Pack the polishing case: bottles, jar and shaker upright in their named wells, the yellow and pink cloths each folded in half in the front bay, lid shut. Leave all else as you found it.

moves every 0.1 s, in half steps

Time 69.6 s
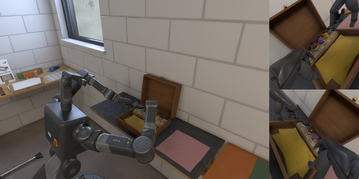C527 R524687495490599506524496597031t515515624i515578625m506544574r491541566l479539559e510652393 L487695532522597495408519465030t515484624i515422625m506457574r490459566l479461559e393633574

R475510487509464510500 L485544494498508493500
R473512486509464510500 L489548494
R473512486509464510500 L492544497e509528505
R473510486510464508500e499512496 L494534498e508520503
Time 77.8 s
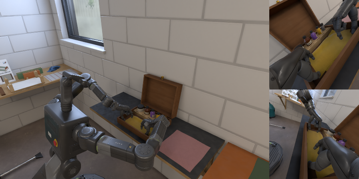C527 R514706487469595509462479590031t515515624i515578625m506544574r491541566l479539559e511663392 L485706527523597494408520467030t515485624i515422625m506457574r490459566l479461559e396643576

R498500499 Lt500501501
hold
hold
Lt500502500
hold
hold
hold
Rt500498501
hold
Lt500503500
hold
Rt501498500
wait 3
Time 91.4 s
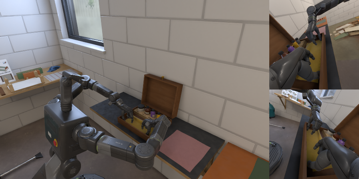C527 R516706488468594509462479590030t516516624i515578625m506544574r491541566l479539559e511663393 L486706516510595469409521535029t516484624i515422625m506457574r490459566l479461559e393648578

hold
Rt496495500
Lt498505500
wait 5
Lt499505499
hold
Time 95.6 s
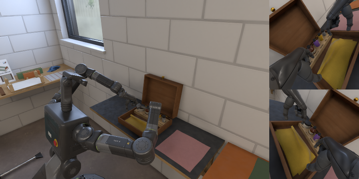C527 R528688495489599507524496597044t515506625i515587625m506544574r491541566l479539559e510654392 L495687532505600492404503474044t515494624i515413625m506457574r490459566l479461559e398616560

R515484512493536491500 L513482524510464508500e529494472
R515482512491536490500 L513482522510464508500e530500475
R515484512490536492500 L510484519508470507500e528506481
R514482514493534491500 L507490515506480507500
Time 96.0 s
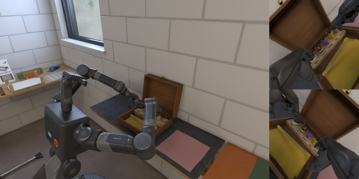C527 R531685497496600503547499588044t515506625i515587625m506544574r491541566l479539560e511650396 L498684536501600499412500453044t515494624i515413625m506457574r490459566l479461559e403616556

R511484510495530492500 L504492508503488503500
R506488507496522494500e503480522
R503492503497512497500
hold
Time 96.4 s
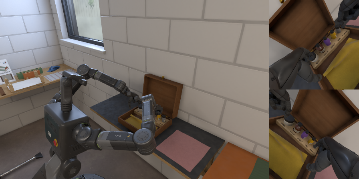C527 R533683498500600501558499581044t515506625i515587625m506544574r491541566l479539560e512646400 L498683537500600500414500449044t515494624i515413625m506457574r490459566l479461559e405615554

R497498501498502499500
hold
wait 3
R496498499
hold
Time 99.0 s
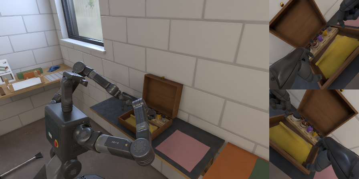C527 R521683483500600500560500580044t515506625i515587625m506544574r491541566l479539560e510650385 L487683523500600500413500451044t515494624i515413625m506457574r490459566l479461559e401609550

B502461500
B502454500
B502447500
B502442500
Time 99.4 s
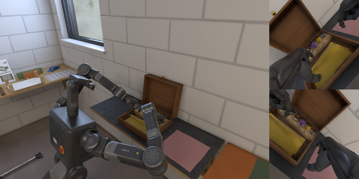C527 R533683472500600500560500580044t515506625i515587625m506544574r491541566l479539560e523650373 L498683512500600500413500451044t515494624i515413625m506457574r490459566l479461559e414609537

B502438500
B503436500
B503435500
B503435500
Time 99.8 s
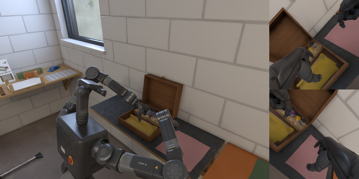C527 R551683454500600500560500580044t515506625i515587625m506544574r491541566l479539560e542650355 L517683494500600500413500451044t515494624i515413625m506457574r490459566l479461559e433609519

B502437500
B502439500
B502443499
B502448499
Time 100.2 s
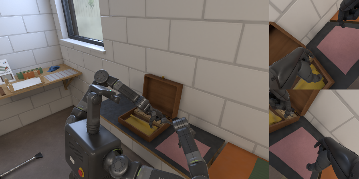C527 R570683437500600500560500580044t515506625i515587625m506544574r491541566l479539560e560650337 L535683476500600500413500451044t515494624i515413625m506457574r490459566l479461559e451609502

B502454500
B501462500
B501470500
B501479500
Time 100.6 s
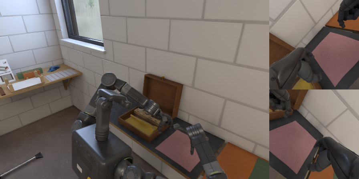C527 R584684423500600500560500580044t515506625i515587625m506544574r491541566l479539560e572650326 L550683463500600500413500451044t515494624i515413625m506457574r490459566l479461559e463609491

B501489500
hold
hold
hold
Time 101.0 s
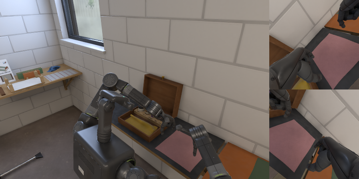C527 R586683421500600500560500580044t515506625i515587625m506544574r491541566l479539560e574650324 L552683461500600500413500451044t515494624i515413625m506457574r490459566l479461559e465609489

hold
hold
hold
hold
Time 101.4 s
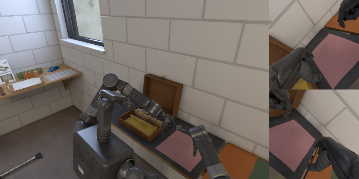C527 R586683421500600500560500580044t515506625i515587625m506544574r491541566l479539560e574650324 L552683461500600500413500451044t515494624i515413625m506457574r490459566l479461559e465609488

hold
R502506507 L503510510
R509516516500498500500 L511524521500498500500
R522536534 L523550541500496500500e525544524
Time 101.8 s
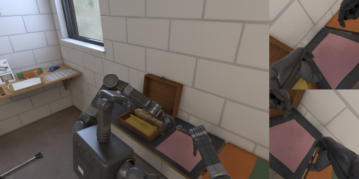C527 R587685422500600500560500580044t515506625i515587625m506544574r491541566l479539560e575650325 L553686463500600500413500450044t515494624i515413625m506457574r490459566l479461559e466610489

R529550549500496500500 L531568554500494500500e532564535
R534562557500494500500 L529586553e534582542
R533564555501494498500 L523588542501496498500e529580536
R524570539 L511578523e525566524
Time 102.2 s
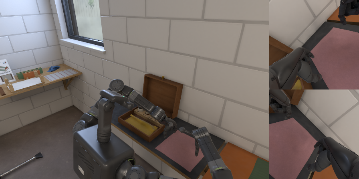C527 R594697433499600500557501582044t515506625i515587625m506544574r491541566l479539560e579651334 L559702472499600500415499448044t515494624i515413625m506457574r490459566l479461559e473625497

R511570521501498498500 L504558508e517550517
R502560505 L498538499e512540515
R500542500 L496524499e507534511
R498526499 Le504518506
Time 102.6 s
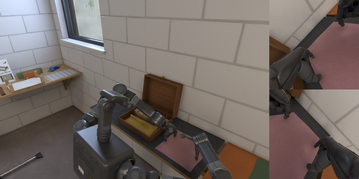C527 R596709436500600500556500583044t515506625i515587625m506544574r491541566l479539560e580654336 L560711474500600500415500447044t515494624i515413625m506457574r490459566l479461559e475633500

R497516501
L497500501
R498500499
hold
hold
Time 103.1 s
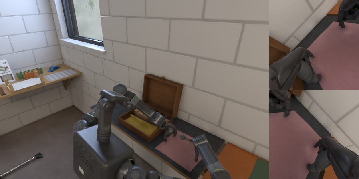C527 R596711436500600500556500583045t515506625i515587625m506544574r491541566l479539560e580656337 L560711474500600500415500447044t515494624i515413625m506457574r490459566l479461559e475634500

Rt500504500i500494500 Lt500495500i500506500
hold
Ri500494500
Rt500504500i500494500 Lt500495500i500505500
Li500505500
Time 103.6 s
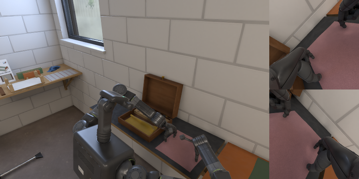C527 R596711436500600500556500583042t515506624i515582625m506544574r491541566l479539560e580656337 L560711474500600500415500447040t515492624i515417625m506457574r490459566l479461559e475634500

Ri500495500 Lt500495500i500505500
Rt500505500i500495500 Lt500495500i500505500
Ri500495500 Lt500495500i500505500
Ri500495500 Li500505500
Rt500505500i500495500 Lt500495500i500505500
Ri500495500 Li500505500
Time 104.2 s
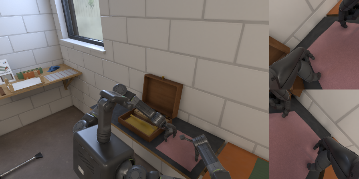C527 R596711436500600500556500583037t514509624i515577626m506544574r491541566l479539560e580656337 L560711474500600500415500447034t515488624i515421625m506457574r490459566l479461559e475634500

Rt500505500i500495500 Lt500495500i500505500
Rt500505500i500494500 Lt500495500i500505500
Rt500505500i500494500 Li500505500
Rt500505500i500493500 Lt500495500i500506500
Rt500505500i500492499
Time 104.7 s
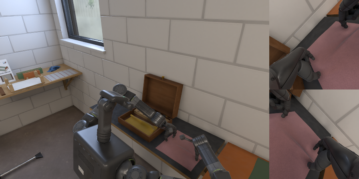C527 R596711436500600500556499583032t514512624i515575626m506543574r491541566l479539560e580656336 L560711474500600500415500447029t515485624i515423626m506457574r490459566l479461559e475634500

Rt500505500i500491499 Lt500495500i500507500
Rt500505500i500491499
Lt500496500i500508499
Rt501505500i501495500 Lt500496500i500509499
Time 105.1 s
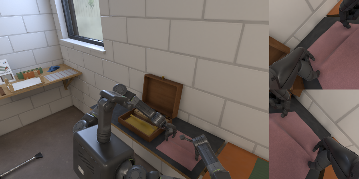C527 R596711436500600500556500583025t515515624i515567625m506543574r491541566l479539560e580656336 L560711474501600500415501447025t515481624i515425626m506457574r490459566l479461559e475634500

Rt500506500i500495500 L496502499t500495500
Ri500495500 Li500506500
Rt500507500i500494500 Lt500494500i500506500
Rt500507500i501493500 Lt500494500i500507500
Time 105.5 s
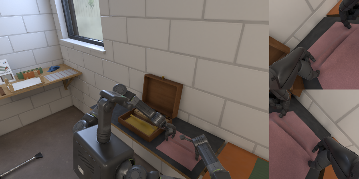C527 R596711436500600500556500583021t515517625i515563626m506543574r491541566l479539560e580656336 L560711473500600500415500447019t515478625i515432626m506457574r490459566l479461559e475634500

Rt500508499i501492499 Lt501494499i501508499
Rt500508499i501491499 Lt500493499i500504499
R496502499t500507500i501491499
Ri501491499
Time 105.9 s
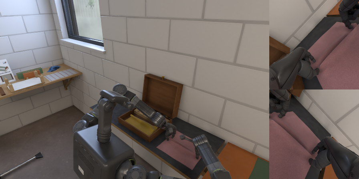C527 R596711436501600500556499583011t515525624i516558627m506544574r491541566l479539560e580656336 L560711474501600500415501447013t515473624i515433626m506457574r490459566l479461559e475634500

Rt500505500i501490498 Lt500496500
Rt500507500i501491498 Lt500496500
Rt501507500
Rt500503499i500499499 Lt500496500
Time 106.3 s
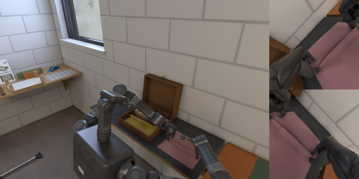C527 R596711436500600500556500583002t514529625i517547624m506544574r491541566l479539560e580655336 L560711474501600500415501447009t516469624i515433626m506457574r490459566l479461559e475634500

Rt501512497i501493497m500500499r500500499l500500499 Lt499496500
Rt502518495i502488495m500500497r499500497l500500497 Lt499496500
Rt503523493i503486493 Lt500495500
Rt502523493m500500497r500500497l501500497 Lt500494499
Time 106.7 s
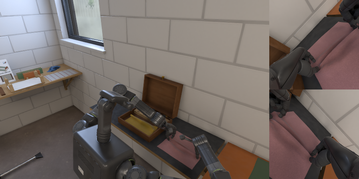C527 R596711435500600500556500583000t515530625i519543623m506544572r490540564l479539558e580656337 L560711473501600500415501447007t515467625i515433626m506457574r490459566l479461559e475634500

Rm500500497r500500497 Lt500493499
Rm500500497l501501498
Rm500500497r500500497l500500498 Lt499495500
Rm500500497l500500498 Lt499496500
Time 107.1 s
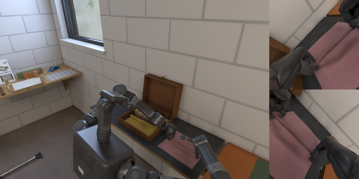C527 R596711435500600500556500583000t514532625i518544623m506544568r490540561l479540554e580656337 L560711473500600500415500447001t515461625i515434626m506457574r490459566l479461559e475634500

Rm500500497r500501497l500500498 Lt499495500
Rm500500497l500501498 Lt500493500
Rr500501498
Rm500501498r500501498l500501499 Lt500494498i501506499
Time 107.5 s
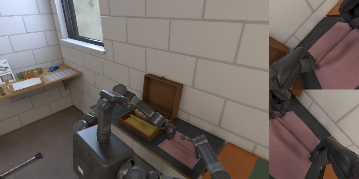C527 R596711435500600500556500583000t514532625i518545623m506544564r490541558l479541552e580656337 L559711473500600500415500447000t515459626i515434626m506457574r490459566l479461559e475634500

Rl500501499 Lt501486495i502514497m500500498r500500498l500500499
Rm500501499r499501499 Lt501480492i503520494m500500497r500500497l500500497
Rr499501499 Lt502482493i503518494m500500497
Lm500500497r500500497l501499497
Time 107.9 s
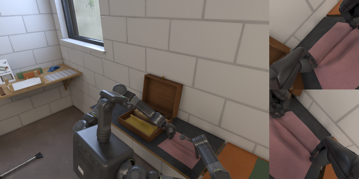C527 R596711435500600500556500583000t514532625i518545623m506545563r490542556l478542551e580656337 L560711474500600500415500447000t515454624i515439625m506457572r490459563l479461557e475634500

Lm500500497r500500497
Rr500501500 Lm500500497l501499498
Li503518494m500500497r500499497l500500498
Lm500500497l500500498
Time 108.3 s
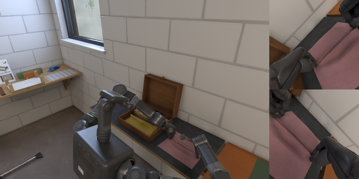C527 R596711435500600500556500583000t514532625i518545623m506545563r490543556l478542551e580656337 L560711474500600500415500447000t515453624i516439625m506457569r490459560l479459554e475634500

Lm500500497r500499497l500500498
R499500502 L496502499t501482493m500500497l500499498
R497490501 L496492499m500500497r500499498
R497478503 L498482499m500499498l500499499
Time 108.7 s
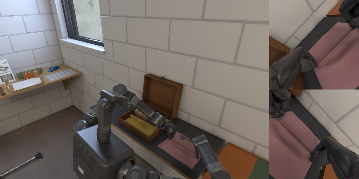C527 R596711436500600500556500583000t514532625i518545623m506545563r490543556l478542551e580655337 L560711474500600500415501447000t515453624i516439626m506456565r490458557l478459552e475634500

R497462503 L499466497i503519493m500499498r500499499
R496450501 L499450497
R494436498e496474499 L497434497
R496428499 L498428499
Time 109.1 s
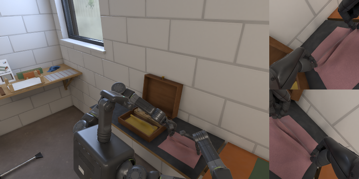C527 R595704436500600500556500583000t512533624i518545624m506545563r490543556l478542551e580653336 L560704473500600500415500447000t515453625i515439626m506455563r490457556l478458551e473630499

R497438501 L497440501
R497458501 L497460501
R497480501 L498480499
hold
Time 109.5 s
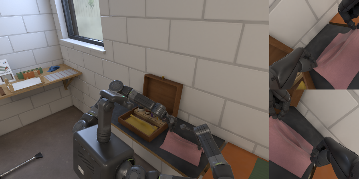C527 R595693436500600500556500583000t512533624i518545624m506545563r490543556l478542551e579649337 L560693473500600500415500447000t515453625i515439626m506455563r490457556l478458551e471626499

hold
hold
R494482500 L491482501e495488496
R487462500 L485462499e484478498
R477430498 L477432498e474466497
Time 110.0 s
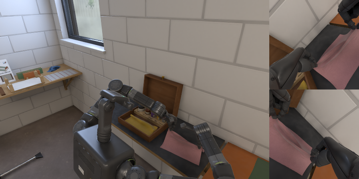C527 R595691436500600500556500583000t512533624i518545624m506545563r490543556l478542551e579648337 L559691473500600500415500447000t515453625i515439626m506455563r490457556l478458551e469624499

R469412497 L469414497e467464498
R458402504 L459404502e455460501
R446410512 L447410510e446466508
R427430531 L428430527e429474521
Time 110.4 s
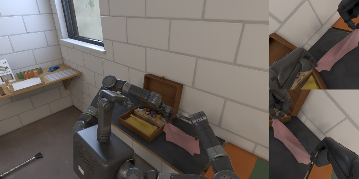C527 R587673437500600500556500583000t512533624i518545624m506545563r490543556l478542551e578641339 L552673474500600500415501447000t515453625i515439626m506455563r490457556l478458551e460616499

R411456546 L412454542e413488534
R402478558 L400478553e402500541
R400490564 L396492558e396512541
R400498564500498500500 L396498558
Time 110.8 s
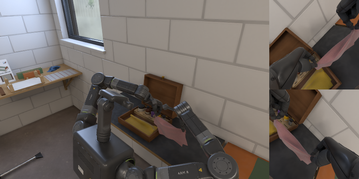C527 R569667447500600500556500583000t512533624i518545624m506545563r490543556l478542551e578632352 L533667483501600500415501447000t515453625i515439626m506455563r490457556l478458551e441615507

R400498564 L398498556499498502500
R401498562e480460591 L399498555
R398498563e472458594 L396498556
R398498563e465460596 L396498558
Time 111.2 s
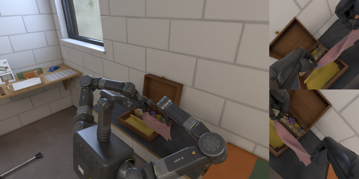C527 R549667460501600500555500583000t512533624i518545624m506545563r490543556l478542551e574624370 L513667495500600500415500447000t515453625i515439626m506455563r490457556l478458551e418622513

R400498564e460468598 L398498558
R401498562e455472594 L398498556
R403500560501498503500e449478594 L401500555500498500500
R409504556e448482585 L407506551
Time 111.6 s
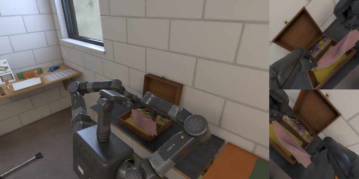C527 R532667472500600499555500583000t512533624i518545624m506545563r490543556l478542551e565618390 L495667505500600500415500447000t515453625i515439626m506455563r490457556l478458551e396634513

R422514550 L418520544
R448532543503500499500 L437540532
R478546537 L461554524
R512548538505500498500 L484562520502500501500
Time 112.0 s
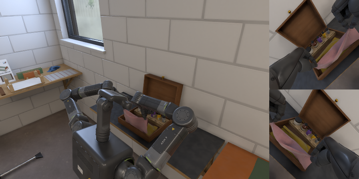C527 R518673483501600500555499584000t512533624i518545624m506545563r490543556l478542551e558619403 L479674515501600499416500446000t515453625i515439626m506455563r490457556l478458551e383647510

R536542541508500496500 L502562524503500499500
R544538542511500493500 L522552534504500495500
R543544539511500493500e509526512 L536542541505500493500
R538550535511500493500 L544536544507500492500e519494511
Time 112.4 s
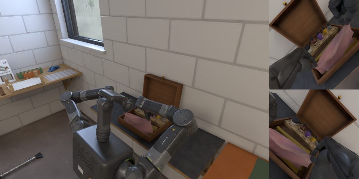C527 R525682492504600506555493583000t512533624i518545624m506545563r490543556l478542551e560625406 L482685522503600501416503446000t515453625i515439626m506455563r490457556l478458551e382651511

R534558529511500493500 L544538542508500490500
R531558526514500492500 L543540539510500484500
R527558525514500492500 L538546535511500483500
R526556522514500492500 L534548534511500483500
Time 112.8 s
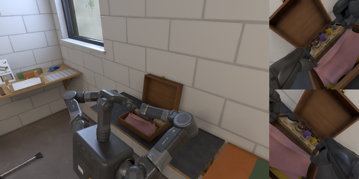C527 R532692498508599513554485583000t512533624i518545624m506545563r490543556l478542551e561632409 L490693529510599506416512447000t515453625i515439626m506455563r490457556l478458551e386652513

R523552519512500491500 L529544530510500484500
R520544516511500493500e502528513 L526538522509500486500
R515534512508500495500 L520528516509498488500i503518494
R507516505506500496500t504513496i501494497m500499502r500499502l500499501 L512512509t501491496i502513496m500500502r500501502l500501501
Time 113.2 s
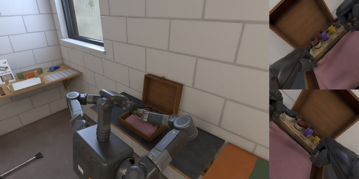C527 R536703503514597521553475581000t512533624i518545624m506545563r490543556l478542551e562638411 L497703536521597513418524448000t515453625i515439626m506455563r490457556l478458551e388654514

R501506498t503502499i499509501m500500506r500496504l500499503 Lt500507499i501502498m500501507r500503504l501502505
R496496492t503495500i497521503m500499510r500498508l501497506 Lt500514500i499495500m500501506r500502508
R496496492t503493500i497521501m500499509r500499507l501498507 L499494497t499519499i499492500m500501508r500501507l501501506
R495494492m500499504 Lt499515500i499493501
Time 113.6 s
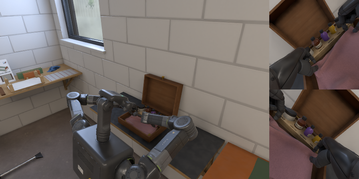C527 R536704502515597522553474581008t515530624i515562626m506544573r490540564l479539557e562638411 L498703537522597514419526447004t515466624i515436625m506457570r490460564l479460557e388654515

R495494492i500504500m500500502r500500502 L501494498t500507500r500500502l500501502
R495494492r500500501 L501494498m500500502r500500501l500500501
R496492494r500500501 L501492498l500500501
R496486494497500503500 L501488498499500504500
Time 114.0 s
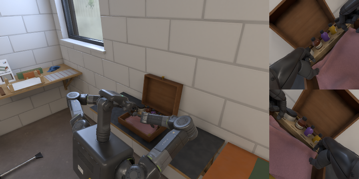C527 R535703501515597521553474581013t515527624i515567626m506543574r490540566l479539559e562638411 L498702537522597514419526447013t515473624i515433626m506457574r490460566l479461559e389654515

R496474494493500506500 L501478498495500507500i500501500
R498456495486500508500 L503458499491500514500
R496440494481500512500 L503440499489500519500e530458505
R497426497478500513500 L503428499485500522500
